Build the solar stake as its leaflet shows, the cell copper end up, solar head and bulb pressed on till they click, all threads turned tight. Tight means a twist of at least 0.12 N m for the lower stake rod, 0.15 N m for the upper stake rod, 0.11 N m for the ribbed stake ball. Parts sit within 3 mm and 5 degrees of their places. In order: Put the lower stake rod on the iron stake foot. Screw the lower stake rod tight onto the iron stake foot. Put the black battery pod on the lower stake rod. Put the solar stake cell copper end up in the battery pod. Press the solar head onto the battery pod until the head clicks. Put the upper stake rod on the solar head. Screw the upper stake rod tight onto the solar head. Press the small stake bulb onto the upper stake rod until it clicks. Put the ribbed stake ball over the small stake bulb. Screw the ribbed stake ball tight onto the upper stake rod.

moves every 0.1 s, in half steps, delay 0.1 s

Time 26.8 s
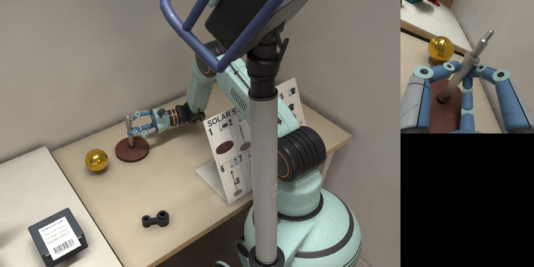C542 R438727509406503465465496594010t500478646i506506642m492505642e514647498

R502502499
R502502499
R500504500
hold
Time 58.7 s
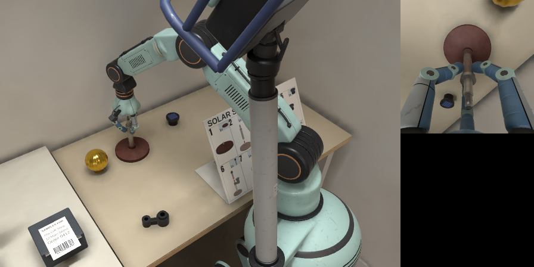C542 R439726507500600500438500578015t500485647i514508647m486508647e501618466

Rt500506496i492495495m511494495
Rt500508495i490494494m511494494
R500502500t500512494i485491491m516491491
R500504500t500512494i484491490m517490490
R500504500
R500506500t500513493i483490489m518490489
Rt500515492i481489488m520489487
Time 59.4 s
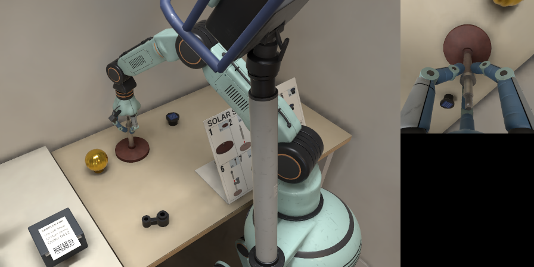C542 R439726507499600500438499578012t500487646i513507645m488506646e501619467

R500504500499502498500t500517490i479488486m523488485
R500504500499512498500t500518490i478487485m524488484
R500506500500522500500
R500504500500526500500t500517490
R499504498500528500500
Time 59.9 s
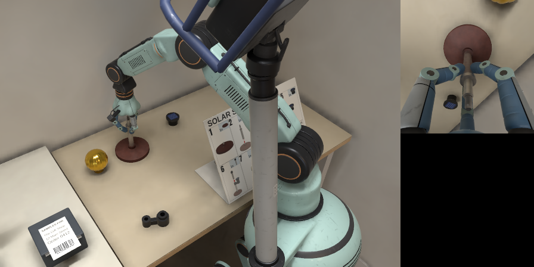C542 R439726507500600500444500583011t500487645i513506645m488507645e501619467

R499506498500528500500i476489485m522486485
R499506498500530500500
R497504500500530500500
R497504500500528500500i474492485m519484485
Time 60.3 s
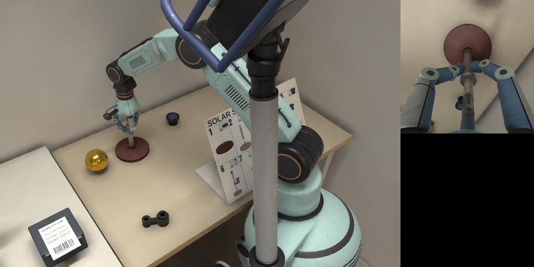C542 R439726507500600500463500593011t500487645i515505645m490509645e501619467

R497506500500528500500
R497506500500528500500i473494485m518483486
R497504500500522500500
R497504500500514500500t501517491i473495485m517482486
